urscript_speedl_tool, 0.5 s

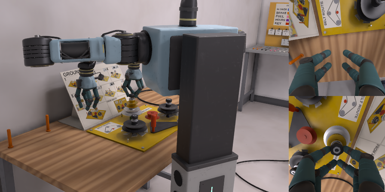R -47 463 1501, 0 100 0, -94 0 35, 26, tips 18 -21 131, 19 21 131, -19 7 127, -19 -6 127. L -237 442 1251, 0 100 0, 74 0 -67, 28, tips 19 22 131, 19 -22 131, -19 -22 131, -19 21 131. Base. Camera 608, 1 30 95, 100 -2 0

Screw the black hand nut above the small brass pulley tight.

speedl(in_tool([0.018, -0.032, 0.000, 0.00, 0.00, 2.13]), a=5) # right
rq_move(231) # right
set_thumb([-0.001, -0.004, 0.001]) # right
set_index([0.000, 0.004, 0.001]) # right
set_middle([0.000, 0.006, 0.002]) # right
set_ring([0.000, -0.007, 0.002]) # right
speedl(in_tool([0.000, 0.000, 0.000, 0.00, 0.00, 0.00]), a=5) # left
rq_move(191) # left
set_thumb([0.000, 0.000, 0.000]) # left
set_index([0.000, 0.000, 0.000]) # left
set_middle([0.000, 0.000, 0.000]) # left
set_ring([0.000, 0.000, 0.000]) # left
set_base([0.000, 0.000, 0.000])
